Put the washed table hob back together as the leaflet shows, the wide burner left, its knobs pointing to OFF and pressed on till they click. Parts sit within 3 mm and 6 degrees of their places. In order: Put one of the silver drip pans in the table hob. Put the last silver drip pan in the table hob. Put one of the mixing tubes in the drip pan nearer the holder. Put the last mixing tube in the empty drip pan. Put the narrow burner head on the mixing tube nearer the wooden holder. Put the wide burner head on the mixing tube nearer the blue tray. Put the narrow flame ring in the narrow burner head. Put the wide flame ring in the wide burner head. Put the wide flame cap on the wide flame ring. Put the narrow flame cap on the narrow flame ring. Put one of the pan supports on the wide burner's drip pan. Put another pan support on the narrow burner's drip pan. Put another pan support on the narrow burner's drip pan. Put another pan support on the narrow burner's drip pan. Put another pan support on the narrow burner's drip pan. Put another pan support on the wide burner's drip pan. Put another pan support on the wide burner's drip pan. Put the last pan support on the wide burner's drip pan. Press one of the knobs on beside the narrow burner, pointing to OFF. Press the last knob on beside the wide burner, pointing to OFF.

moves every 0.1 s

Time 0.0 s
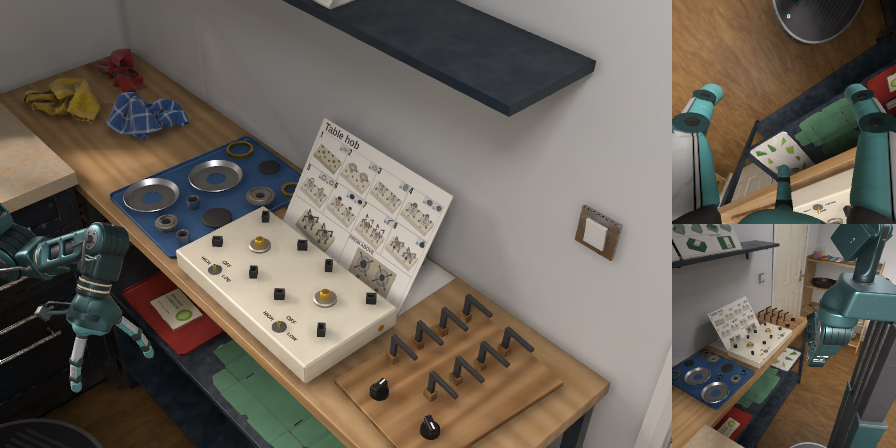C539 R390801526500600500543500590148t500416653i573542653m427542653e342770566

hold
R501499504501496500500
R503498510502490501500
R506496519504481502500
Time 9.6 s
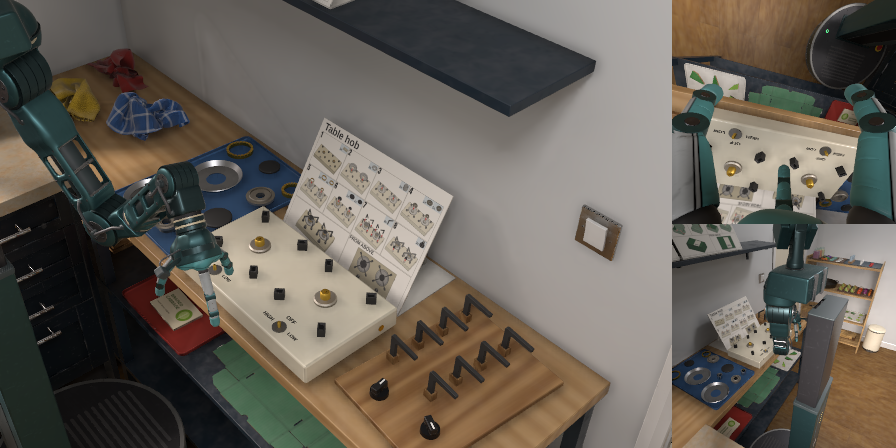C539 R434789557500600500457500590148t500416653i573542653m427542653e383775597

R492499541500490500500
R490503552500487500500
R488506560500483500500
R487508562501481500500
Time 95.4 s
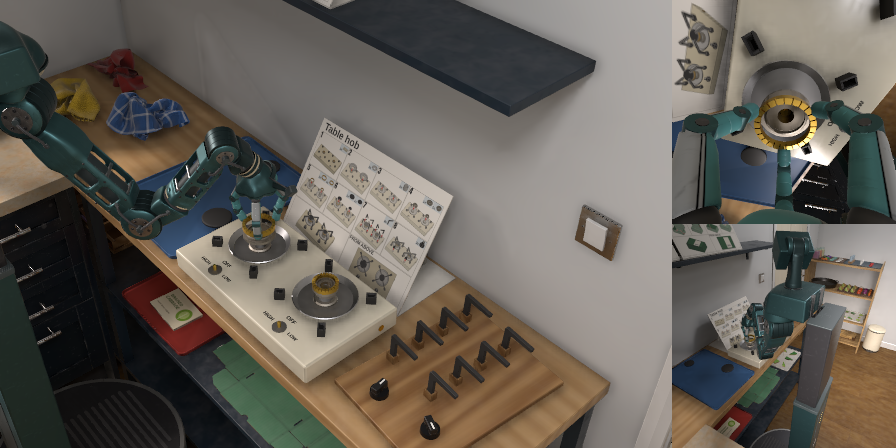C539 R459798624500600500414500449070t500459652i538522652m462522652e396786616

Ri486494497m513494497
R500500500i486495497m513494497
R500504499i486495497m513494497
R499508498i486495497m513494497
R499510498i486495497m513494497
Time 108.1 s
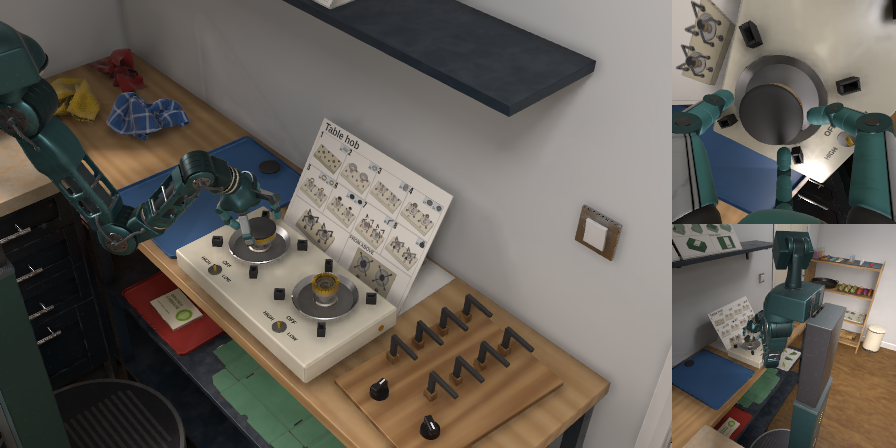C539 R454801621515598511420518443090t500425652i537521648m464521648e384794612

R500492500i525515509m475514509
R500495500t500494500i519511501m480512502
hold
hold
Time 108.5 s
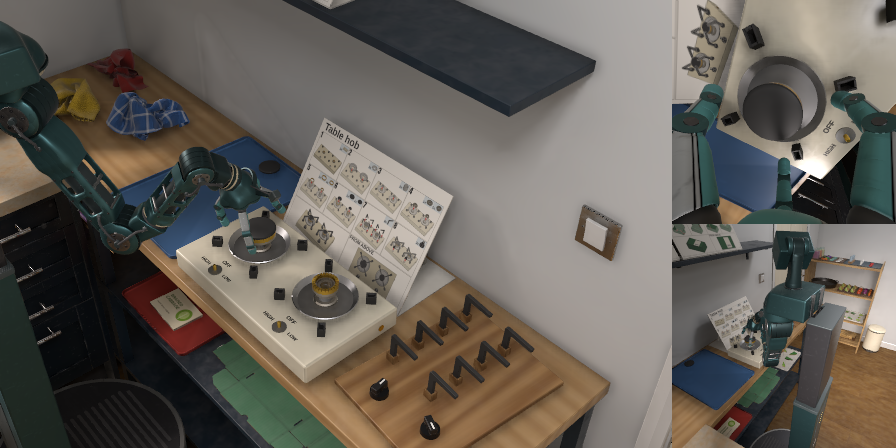C539 R454799621515598511420518443132t500416653i560535653m440535653e385793611

hold
R499493501500499500500t500507500i498499500m502499500
R499485504500498500500t500517500i493496500m507496500
R497481509500497500500i490494500m510495500
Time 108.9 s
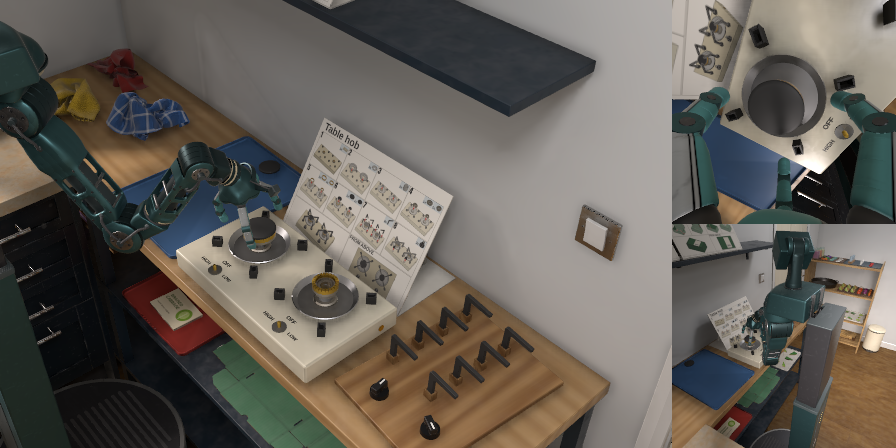C539 R453797622515598511421518442125t500423653i559534653m441534653e387792611

R495482515500495500500t500512500i490494500m510494500
R491487523500493500500t500508500i490494500m510494500
R489494531500490500500t500507500i490494500m510494500
R489502539501488500500t500507500i490494500m510494500
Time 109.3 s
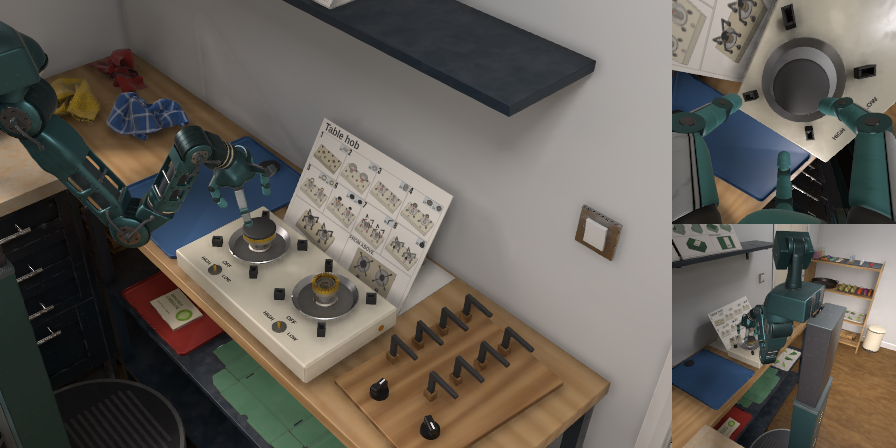C539 R450791631514598512427519434097t500437653i547527653m453527653e390791614

R490506544501486500500t500508500i490494497m510494497
R494508547501485499500t500510500i490494492m510494492
R498509548501485499500t500510500i490494489m510494488
R501509548501485500500t500509500i489494487m511494487
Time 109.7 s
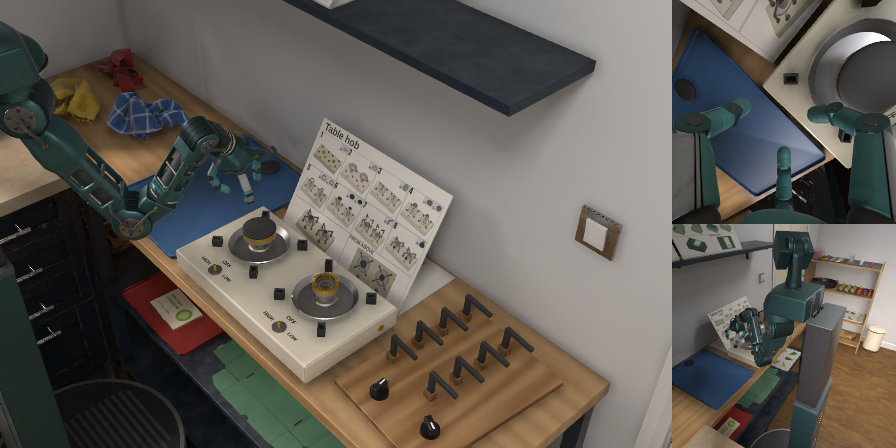C539 R447795652512598516444520419067t500449653i532519644m468518644e388791622

R503509548502486500500t500511495i490494491m510494491
R505509548502486499500t500512491i491495495m509495495
R506509548502487499500t500512488i492495498m508495498
R507508548501488499500t500512488
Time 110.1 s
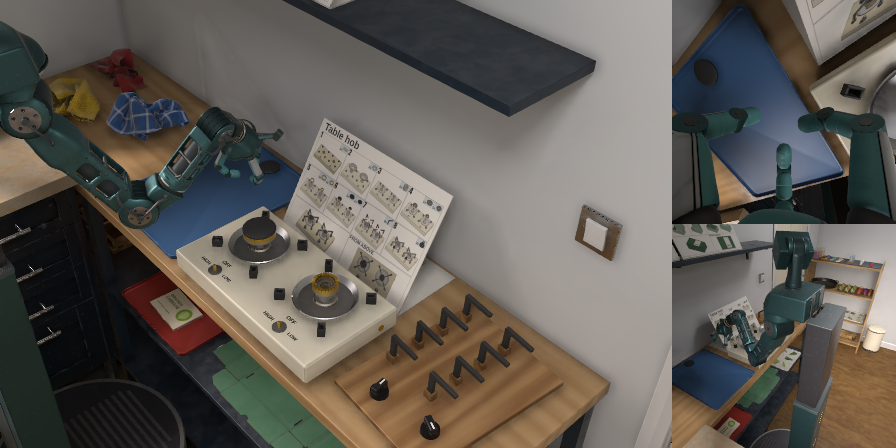C539 R449798670509598519459521411043t500462645i523513637m478513637e389790630

R508508548501488499500t500511492i495497500m505497500
R508509546502489499500t500509496i497498500
R508510545502490500500t500506499m502499500
R508511543502491500500t500505500
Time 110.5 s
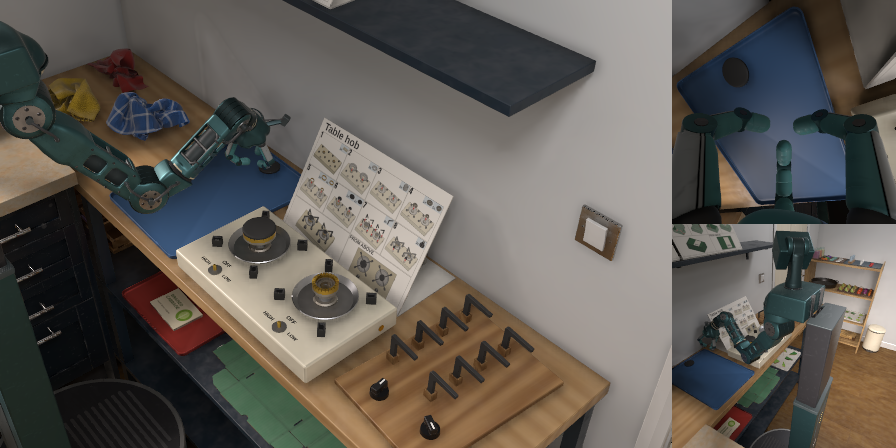C539 R452803692505598522476522406028t500475637i518510637m482510637e393785638

R508512542501491499500t500505500
R508515540501492499500t500503499i498499499m502499499
R507517538502493499500t500505497i494497496m506496496
R507519534502494499500t500502500i501500500m499500500
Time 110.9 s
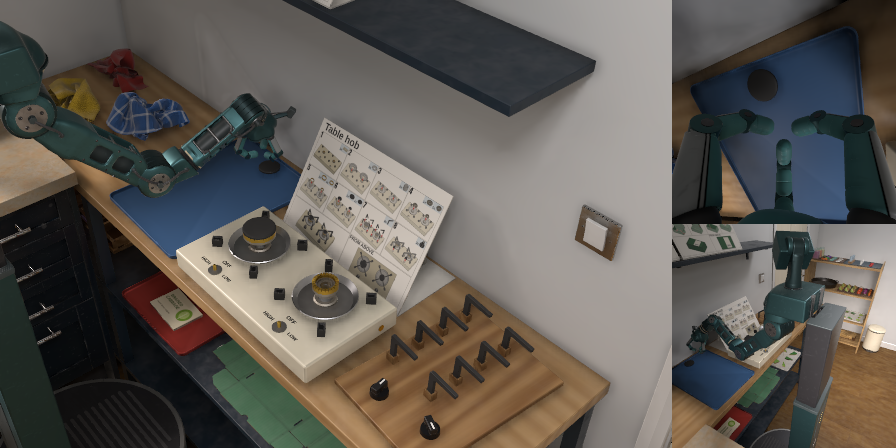C539 R455809708503597523487524404020t500480635i515509635m485508635e397780646

R506521529501495499500m498501501
R505522522501497499500t500499501i503502502
R503523517501498499500
R503521510501498500500
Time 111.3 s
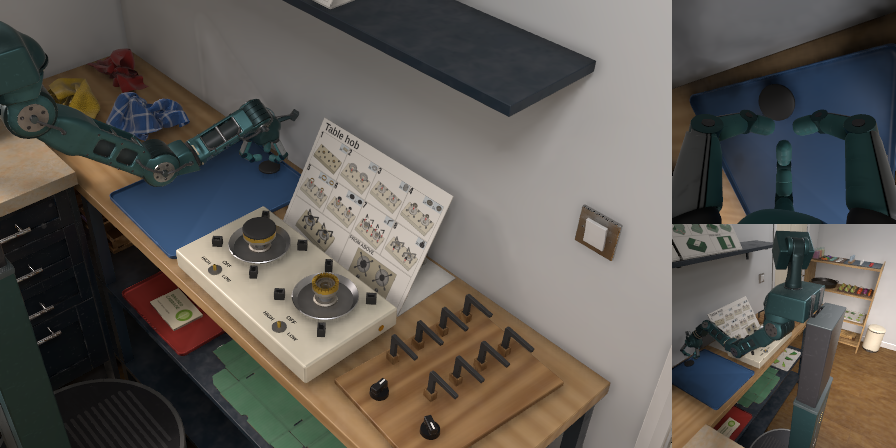C539 R456818718502597524491524403024t500480636i517510636m482510637e398775651

R502519506
R501515502
R500512501
hold
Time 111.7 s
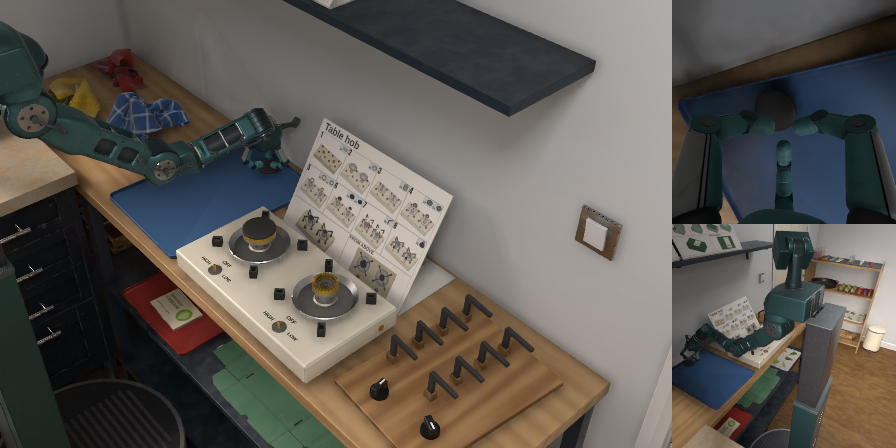C539 R457824719501597524492524403024t500479636i517510636m482510637e399774652

R500502500
hold
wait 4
Rt500486507
hold
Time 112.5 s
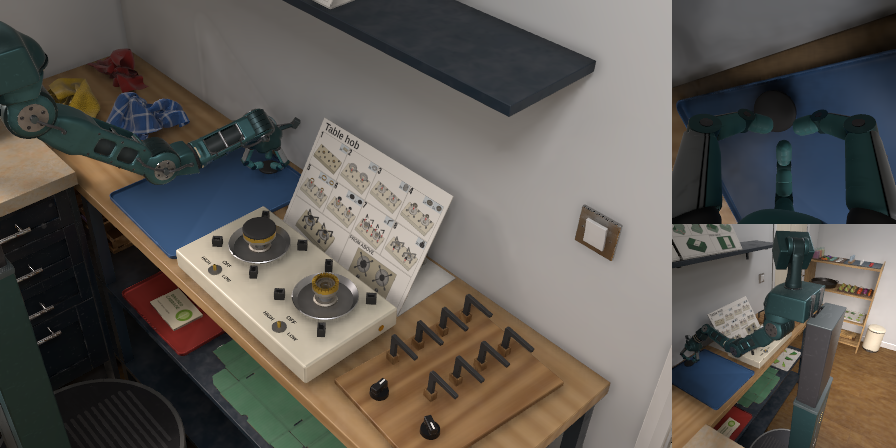C539 R457825719502597525492525403028t500473640i517510636m482510637e399775651

Rt500485507
Rt500484505
Rt500484504
Rt500484503
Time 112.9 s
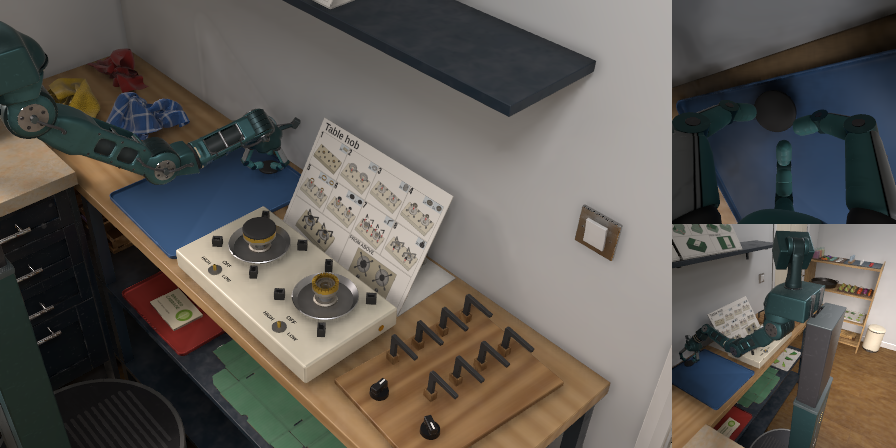C539 R457825719502597525492525403040t500456646i517510636m482510637e399775651

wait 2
Rt500499500
hold
Rt500501499
hold
R500501500t500499500
R499507499500505500500
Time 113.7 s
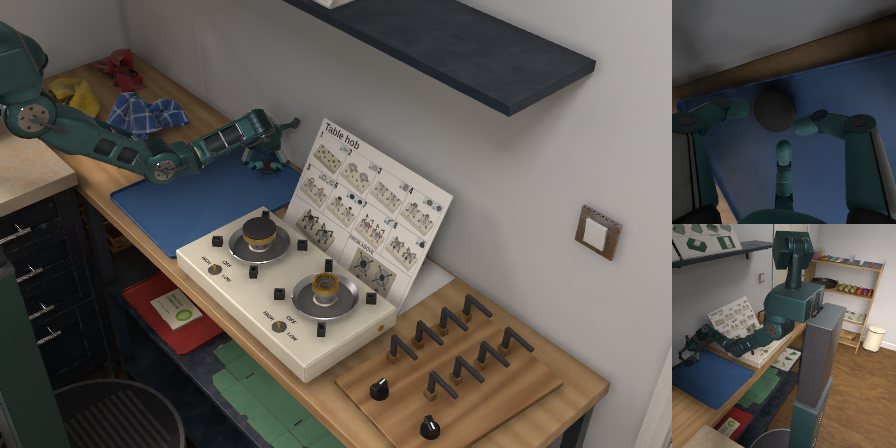C539 R457825719502597525492525403046t500447647i517510636m482510637e399775651

R498513499500509500500t500499501
R497516499
R499514500500502499500
R500511500
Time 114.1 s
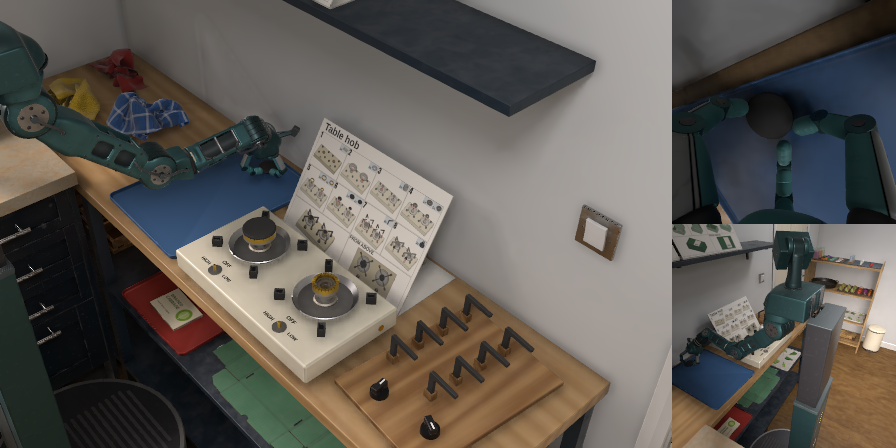C539 R456830718504597524484525404046t500446648i517510636m482510637e396777651

R500507500
R500504499t500501499
Rt500500499
Rt500500499
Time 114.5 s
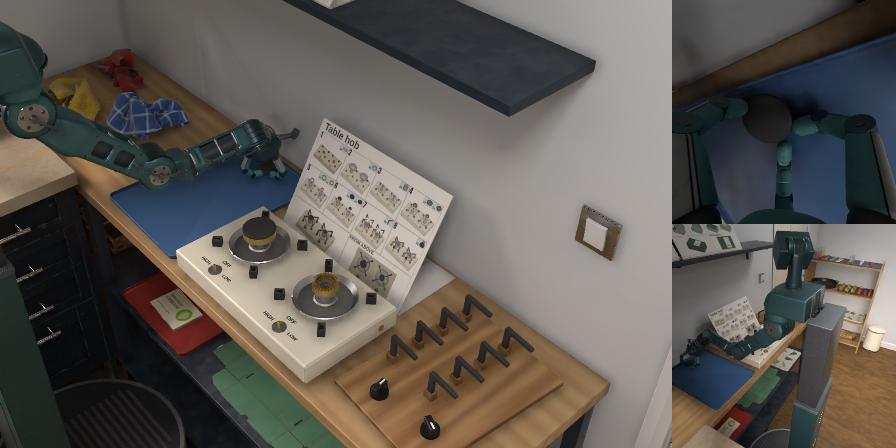C539 R456832718504597525484525405047t500445647i517510636m482510637e396778651

Rt500501499
R500502500t500521492i498499500m502499500
Ri496498500m504498500
Ri499500500m502499500
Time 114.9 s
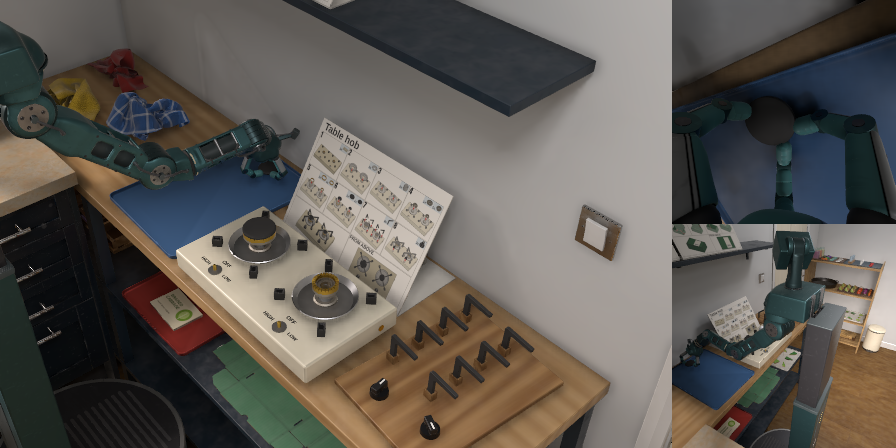C539 R456832718504597525484525404043t500451644i518510637m483510637e396777651

Rt500519493i495497497m504498497
Rt500521492i493496495m507496495
Rt500521492i492496495
Rt500522492i491495495m508496495
Rm509496496
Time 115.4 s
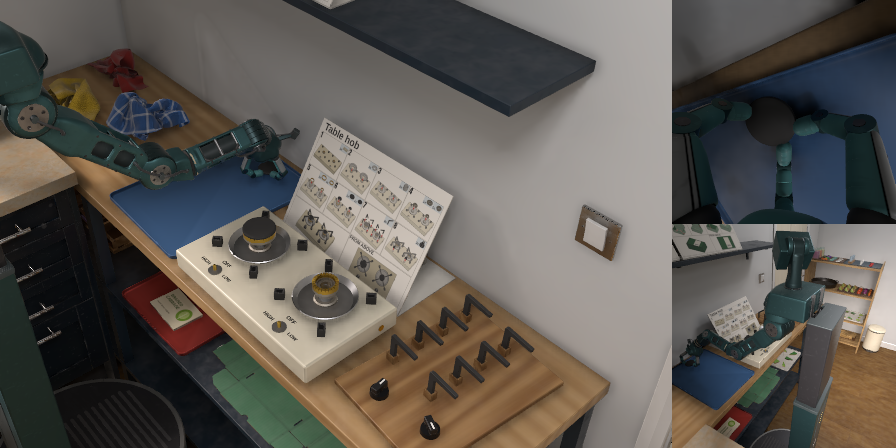C539 R456832718504597525484525404043t500451643i518510635m483510635e396777651

Rt500523491i491495495m509496495
Rt500524491i490495495m510495495
R500498499i489495494m511495494e500496500
R500491499t500525490i489495494m511495494e500489500
R500481500i489495494m511495494e500482500
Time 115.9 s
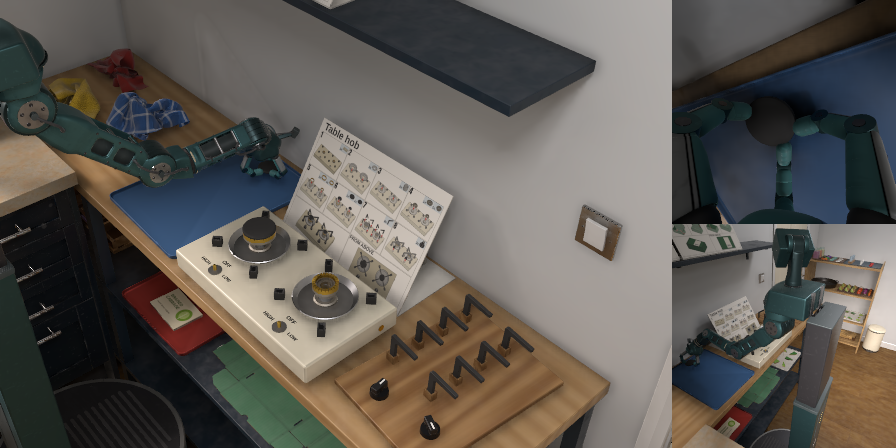C539 R456830718504597524484525404042t500451644i517510635m483510635e396776651

R500472500i489495494m511496494e500478500
R500469500i489495494m511496494e500477500
R500474500i489495494m511496494e500478500
R500478500i489495494m511496494e500479500
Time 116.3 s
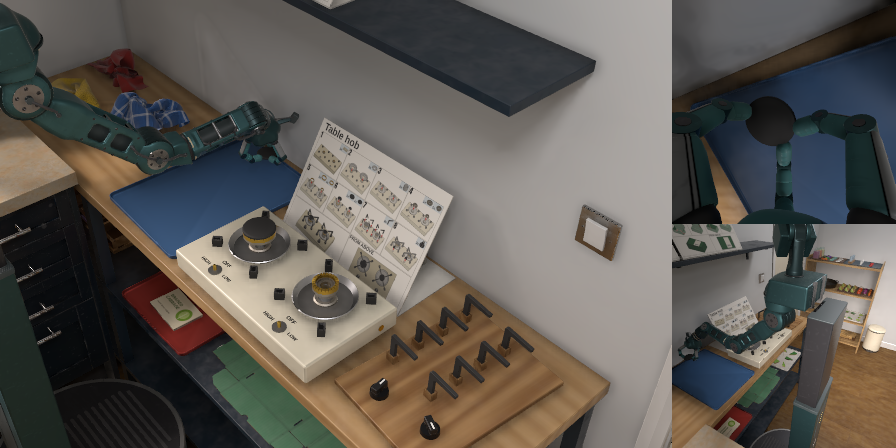C539 R456818718504597524484525404042t500451644i517510635m483510635e396767651

R500479500i489495494m511496494e500479500
R500478500i489495494m511496494e500479500
R500479500i489496494m511496494e500479500
R500480500i489496494m511496494e500479500
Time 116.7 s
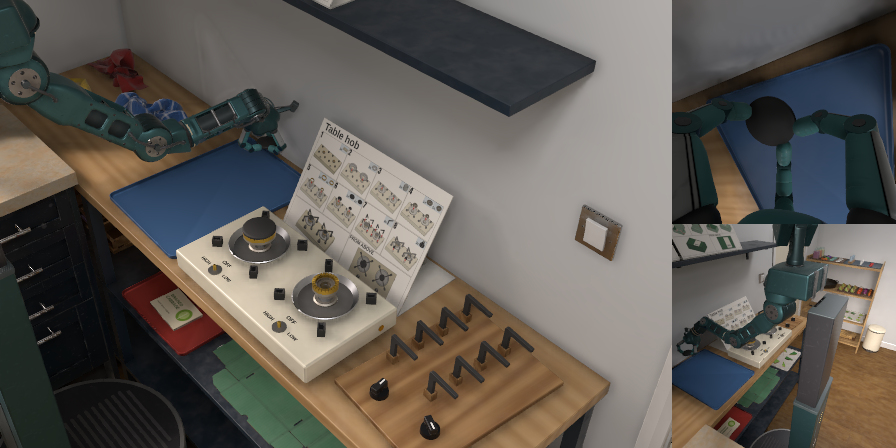C539 R456810718504597524484525404042t500451644i517510635m483510635e396758651

R500483500i489496494m511496494e500479500
R500489499i489496495m511496494e500483500
Ri489496495m511497494
Ri488496495m511497494
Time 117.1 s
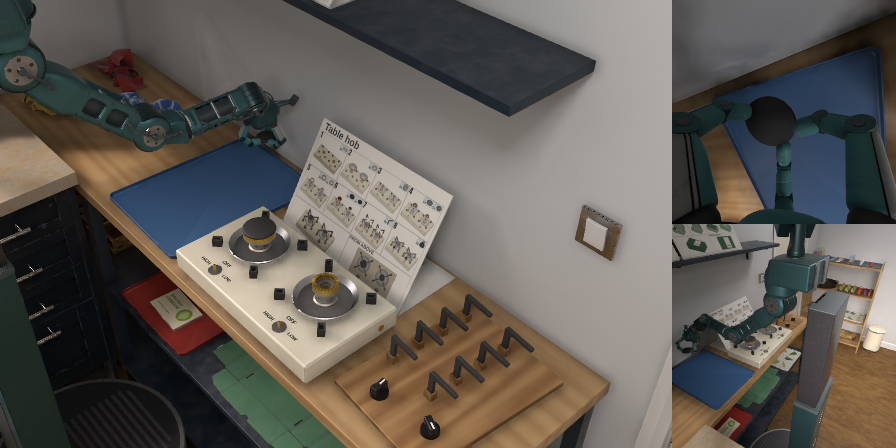C539 R456806718504597524484524404042t500451644i517510635m483510635e396751651

Ri488496495m512497494
Ri488496494m512497494
Ri488496494m512497494
R500494498500501500500i488496494m512497494
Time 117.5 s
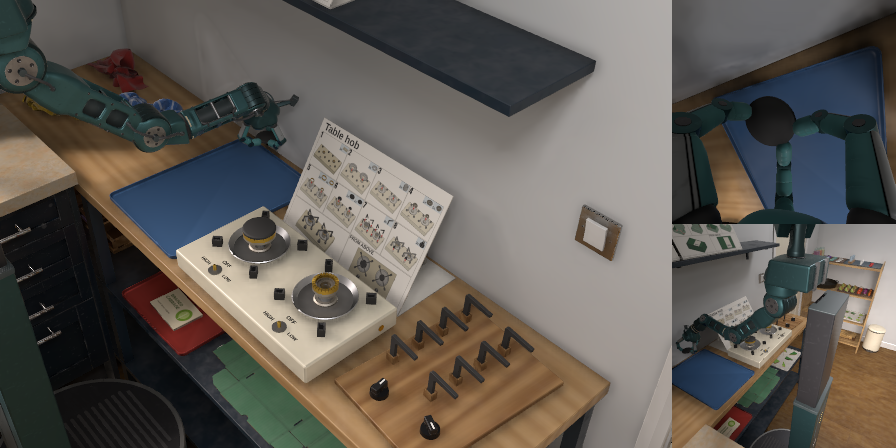C539 R456806718504597524484524404042t500451644i517510635m483510635e396751651

R500486493i488496494m512497494
R502481481500503500500i488496494m512497494
R503480465500506500500i488496494m512497494
R504484450500509500500i488496494m512497494
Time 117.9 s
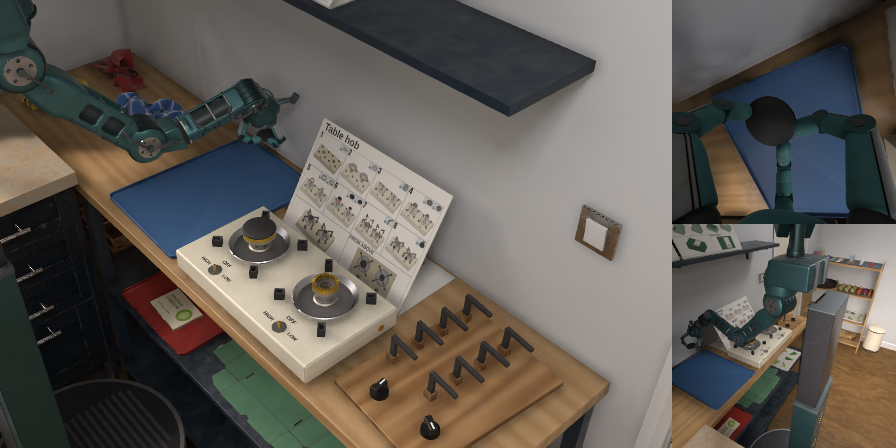C539 R457799708506597524478525406042t500451644i517510635m483510635e394755646

R506488440500511500500i488496494m512497494
R506493435500512501500i488496494m512497494
R507497433500513501500i488496494m512497494
R507499433500514500500i488496494m512497494
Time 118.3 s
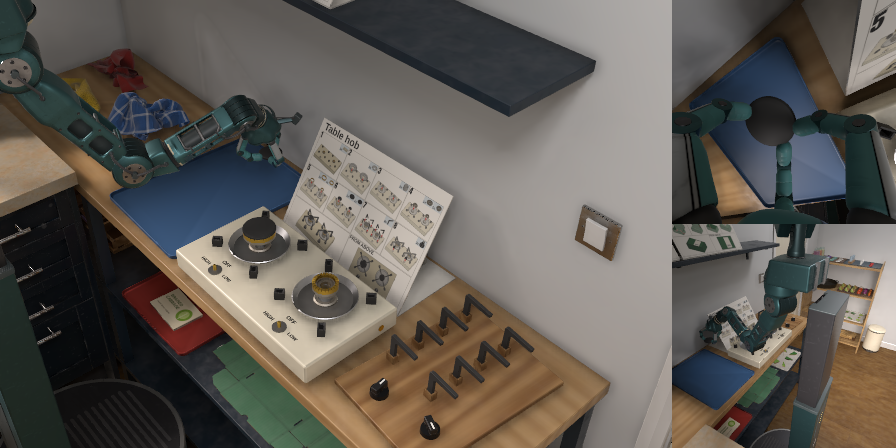C539 R460796681510597523462525411042t500451644i517510635m483510635e389763633

R508500433499515500500i488496494m512497494
R510500433499515501500i488496494m512497494
R512500433499516501500i488497494m512497494
R514500433499516500500t500524491i488497494m512497494
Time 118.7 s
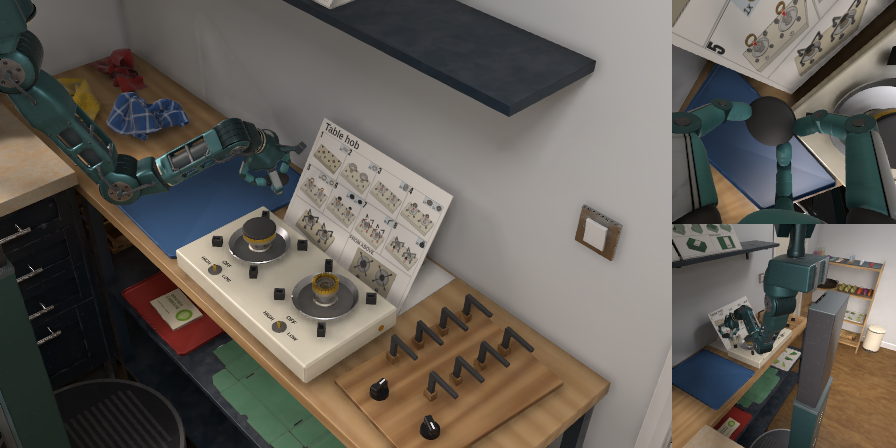C539 R465796654514597520443525421042t500451644i517510635m483510635e385767622

R515500434499516500500i488497494m512498494
R517500434500516500500i488497495m512498494
R519500435500516500500i488497495m512498494
R520499435499515500500i488497495m512498494
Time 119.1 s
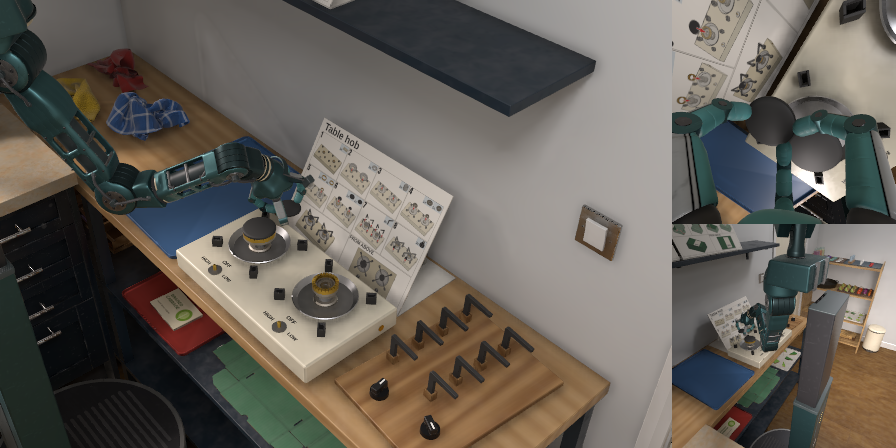C539 R472797626518597517427525436042t500451644i517510635m483510635e386766614

R522499436499515500500i488497494m512498494
R524500436499514500500i488497494m512498494
R525500437499514500500i488497494m512498494
R523500440499513500500i488497494m512498494
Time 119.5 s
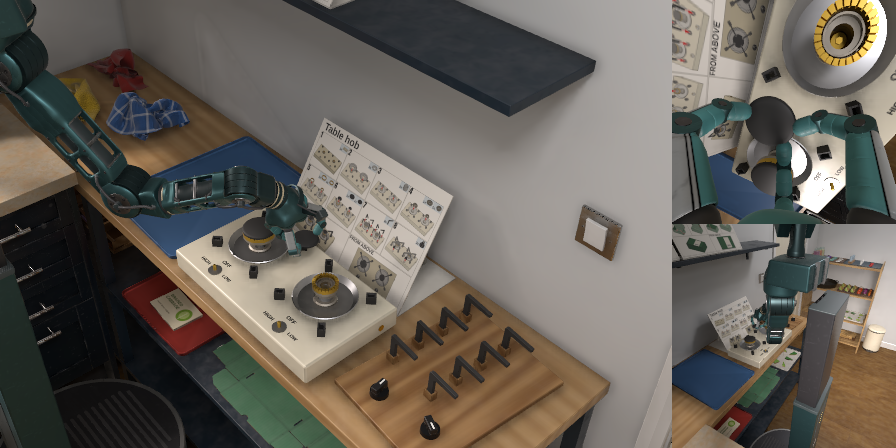C539 R483797600520597512415523452042t500451644i517510635m483510635e393761604

R522501443499511499500i488497494m512498494
R519502450499509499500i488497495m512498494
R515503460500507499500i488497495m512498494
R511505473500505500500i488497495m512498494
